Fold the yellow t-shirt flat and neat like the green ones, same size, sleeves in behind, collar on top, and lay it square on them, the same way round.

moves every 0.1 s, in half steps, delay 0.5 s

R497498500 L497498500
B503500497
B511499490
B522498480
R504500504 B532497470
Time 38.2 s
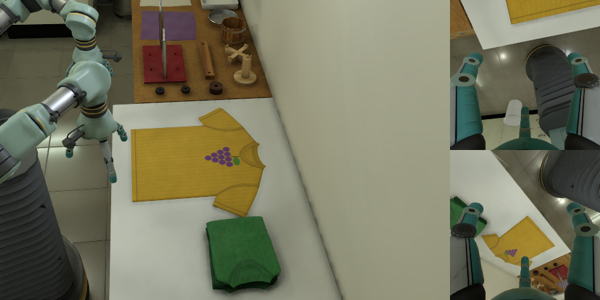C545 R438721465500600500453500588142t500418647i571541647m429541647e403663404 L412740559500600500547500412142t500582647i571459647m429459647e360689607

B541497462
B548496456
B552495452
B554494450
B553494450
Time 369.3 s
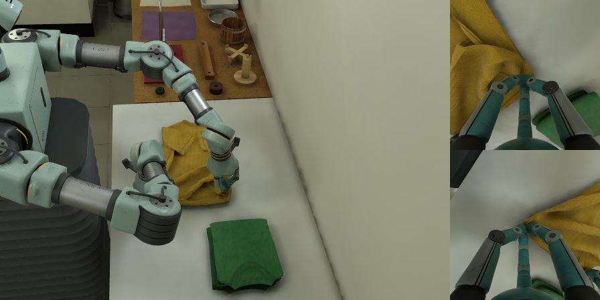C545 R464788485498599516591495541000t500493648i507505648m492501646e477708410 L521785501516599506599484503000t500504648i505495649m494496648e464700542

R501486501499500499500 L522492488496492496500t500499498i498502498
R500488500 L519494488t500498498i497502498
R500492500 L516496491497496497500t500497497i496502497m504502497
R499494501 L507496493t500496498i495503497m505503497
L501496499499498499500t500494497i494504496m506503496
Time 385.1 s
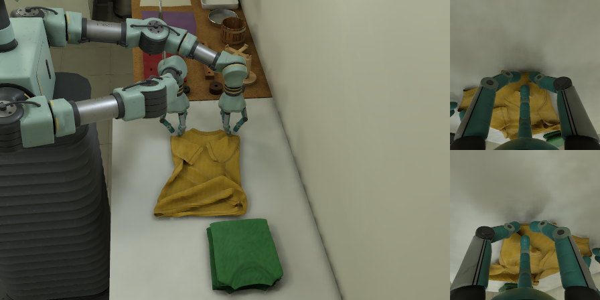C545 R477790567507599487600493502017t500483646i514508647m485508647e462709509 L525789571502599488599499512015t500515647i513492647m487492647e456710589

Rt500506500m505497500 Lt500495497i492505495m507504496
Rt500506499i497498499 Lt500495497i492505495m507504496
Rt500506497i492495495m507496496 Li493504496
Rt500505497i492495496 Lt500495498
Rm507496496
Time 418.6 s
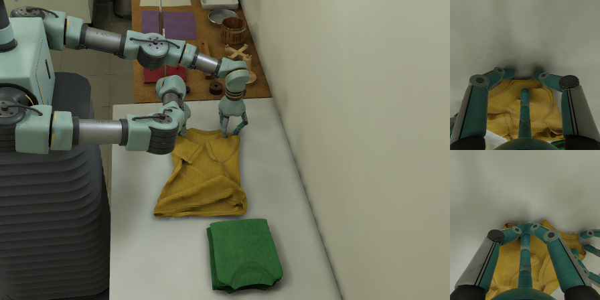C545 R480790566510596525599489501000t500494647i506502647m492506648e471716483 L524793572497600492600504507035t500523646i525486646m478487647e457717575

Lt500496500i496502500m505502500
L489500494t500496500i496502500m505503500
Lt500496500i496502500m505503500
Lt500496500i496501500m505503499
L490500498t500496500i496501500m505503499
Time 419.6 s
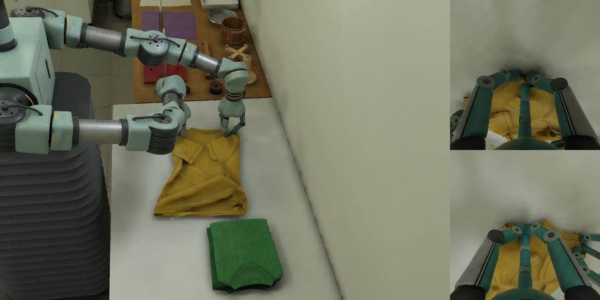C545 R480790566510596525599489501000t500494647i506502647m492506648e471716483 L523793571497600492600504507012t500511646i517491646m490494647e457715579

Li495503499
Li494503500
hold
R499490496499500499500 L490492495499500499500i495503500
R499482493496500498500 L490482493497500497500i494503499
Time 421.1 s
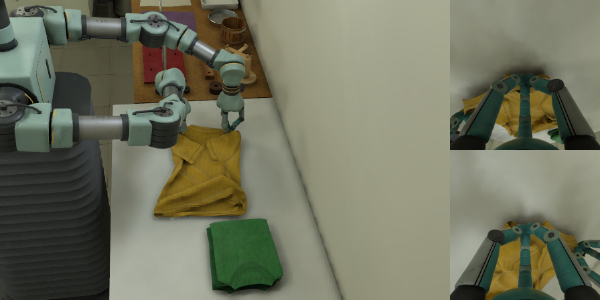C545 R480783563511597520599488501000t500494647i507502647m492506648e472708483 L523784568504599487600497507000t500508647i504498647m491495647e455704595

hold
hold
hold
hold
hold
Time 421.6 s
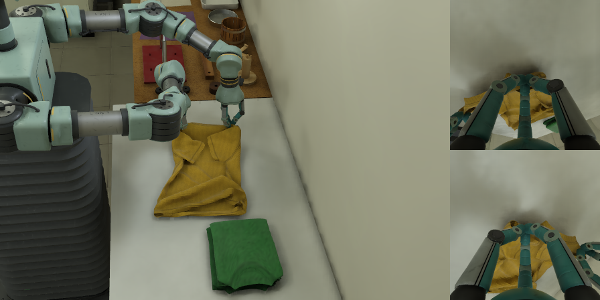C545 R480778561512598516599488502000t500494647i507502647m492506648e473704483 L523777566509598484599493508000t500508647i504498647m491495647e454700599

hold
hold
hold
hold
hold
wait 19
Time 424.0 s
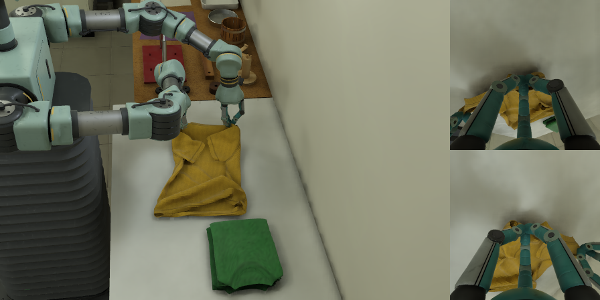C545 R480777561512598516599488502000t500494647i507502647m492506648e473704483 L523777566508598483599493508000t500508646i503498646m494493646e454700599

hold
hold
hold
hold
hold
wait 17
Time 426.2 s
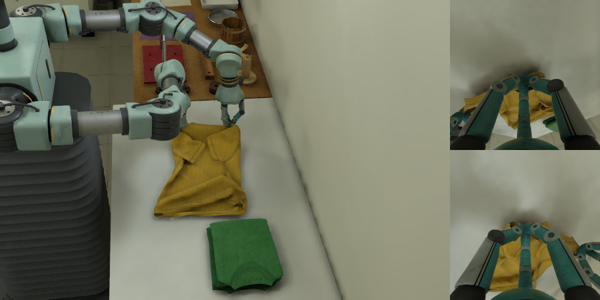C545 R480777561512598516599488502000t500494647i507502647m492506647e473704483 L523777566508598483599493508000t500508647i503498646m494493646e454700599

hold
hold
hold
hold
hold
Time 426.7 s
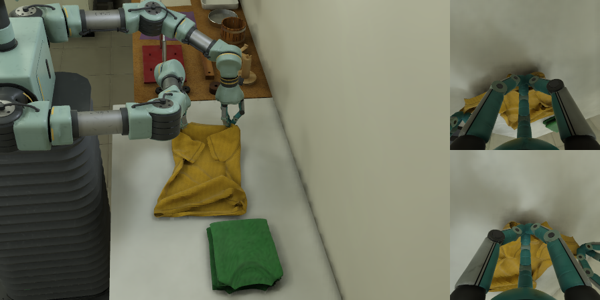C545 R480777561512598516599488502000t500494647i506502647m492506647e473704483 L523777566508598483599493508000t500508647i503498646m494493646e454700599

hold
hold
hold
hold
R496488493 L496488493
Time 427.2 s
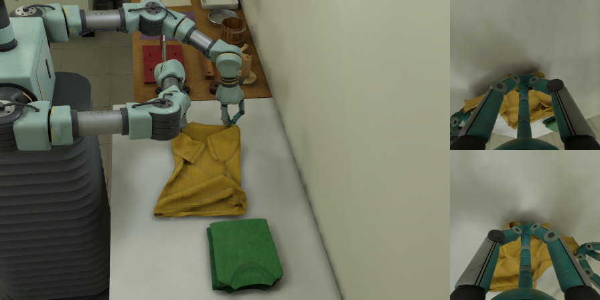C545 R480777561512598516599488502000t500494647i506502647m492506647e473704483 L523777566508598483599493508000t500508647i503498646m494493646e454700599

R496480487 L495480488500500497500
R495470483501500499500 L495470483
R494468481 L494468481
R494466479500502497500 L492464480500500497500
R495464477500502497500 L492464480
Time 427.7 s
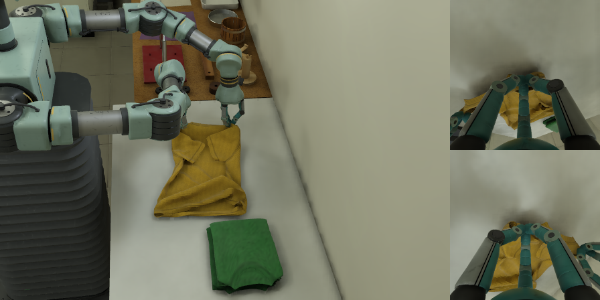C545 R480777561512598516599488502000t500494647i506502647m492506647e473703483 L523777566508598483599493508000t500508647i503498646m494493646e454700599

R494462476500500497500 L494460479500498497500
R492458477500500497500 L492458477500498497500e500470492
R493456474 L493456474
R493454474500500497500 L493454474499500496500
R494452473 L493450474499500496500
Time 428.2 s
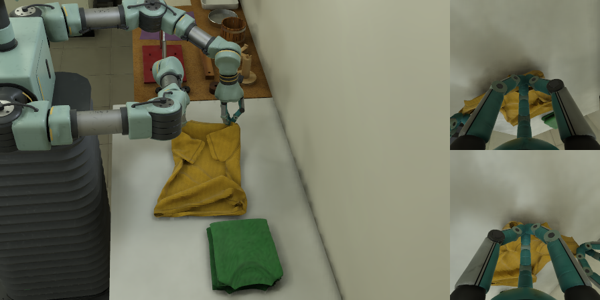C545 R480771558513598516599486501000t500494647i506502647m492506647e474698479 L523772563510598483599491508000t500508646i503498646m494493646e453695600

R493450474500500497500e503476470 L493450474500498494500
R491450473500500497500 L493448474
R493448471502500496500 L493448474500498497500
R493446471 L493444471500500497500
R493444471500500497500 L491444473499500496500
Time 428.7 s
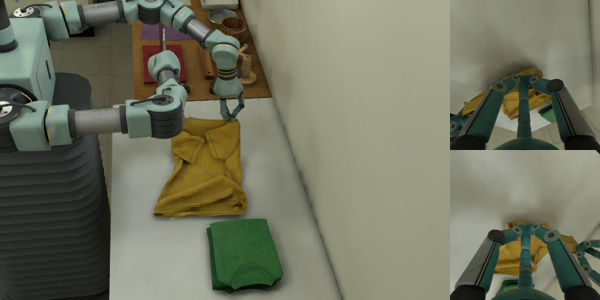C545 R479762553515597517599484501000t500494647i506502647m492506647e475691473 L522763558513598483599488508000t500508647i503498646m494493646e453688600

R491442470500500497500 L493440471500500494500
R491440470500500497500 L491442473500498494500
R491440470500502497500 L493438471500498494500
R491438470499502496500 L491440470
R493438471 L493438471499498496500
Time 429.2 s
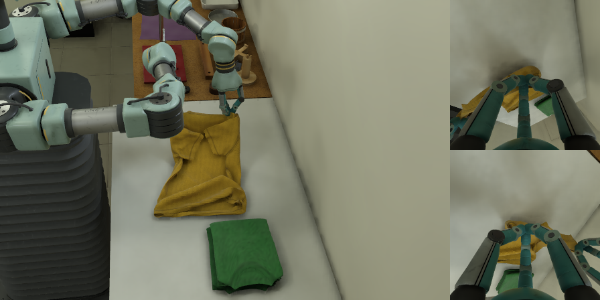C545 R478751547518597517598482501000t500494647i506503647m493506647e475684467 L521751552516597484598486510000t500508647i503498646m494493646e452679599

R493436471502500496500 L491438473
R493438471502500496500m518487486 L491436473500498494500
R491438473m518487486 L491436473
R491436473500500497500 L491436473500500494500
R491436473500500497500 L493436474
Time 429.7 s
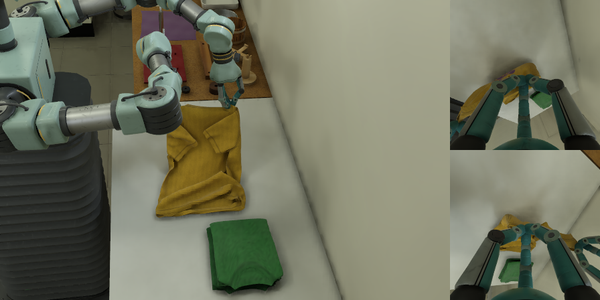C545 R476738540521596517598479500000t500495646i506503647m496504646e473674460 L520738546520597484598482510000t500508647i503498646m494493646e451671597

R491436473500500497500 L493436474500498494500
R493438474499500496500 L493436474
R493438474t500514492i480490487m515489489 L491436476500498494500
R493438474502500496500t500507496i489495493m507493495 L491436476
R493438474502500496500t500503498i494498497m501496498 L491438476499500496500
